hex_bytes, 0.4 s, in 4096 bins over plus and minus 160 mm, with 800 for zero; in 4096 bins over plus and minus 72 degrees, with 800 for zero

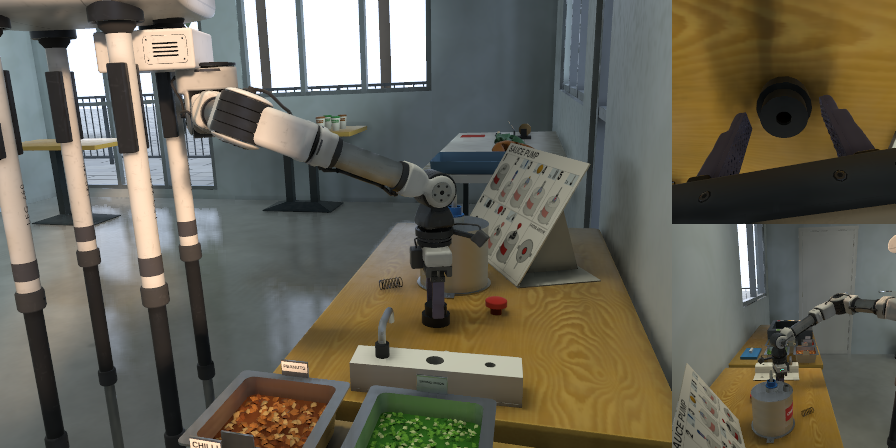R 169 429 1038, 1 100 1, -2 1 -100, 66. Base. Camera 467, -1 25 97, 100 5 0

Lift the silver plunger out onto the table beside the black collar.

8007FC807800800800AFB800800800
